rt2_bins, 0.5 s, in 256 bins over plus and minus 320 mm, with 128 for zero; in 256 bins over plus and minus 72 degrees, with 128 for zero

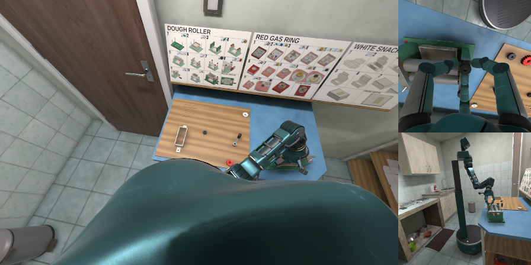R 168 -473 117, 0 0 -100, 70 72 0, 29, tips 0 -23 152, 20 12 152, -20 11 152. Base. Camera 91 -22 812, 45 -16 -88, -34 -94 0

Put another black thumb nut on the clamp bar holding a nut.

0 130 128 135 128 128 128 200 128 128 128 128 128 128 127 128 128 128 128 128
